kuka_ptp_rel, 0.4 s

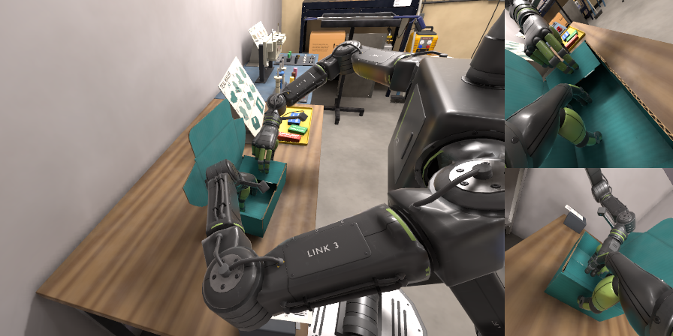R joints 88 49 -113 94 -30 41 93, 435 -107 71, -2 30 -95, -4 95 30, 48, tips 15 16 124, 23 78 125, 6 79 124, -10 41 63, -21 39 57. L joints 64 30 -81 89 89 -53 -38, 458 19 17, 2 0 -100, -3 100 0, 62, tips 14 -8 124, 24 -84 125, 6 -87 125, -10 -40 66, -21 -39 60. Torso joints 387. Base. Camera 204 490 592, 34 -70 -63, -92 -40 -5

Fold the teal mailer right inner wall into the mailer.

R: PTP_REL {A1 12.08, A2 -8.45, A3 -12.82, A4 2.98, A5 -11.01, A6 -4.89, A7 17.21}
R: GRIP(36.7)
R: SET_thumb({thumb_x 1.0, thumb_y 4.3, thumb_z 0.2})
R: SET_index({index_x -0.1, index_y -4.1, index_z 0.2})
R: SET_middle({middle_x 0.2, middle_y -3.6, middle_z 0.3})
L: GRIP(65.2)
L: SET_thumb({thumb_x 1.3, thumb_y -0.2, thumb_z 0.1})
L: SET_index({index_x -0.2, index_y -0.9, index_z 0.3})
L: SET_middle({middle_x 0.3, middle_y 2.1, middle_z 0.3})
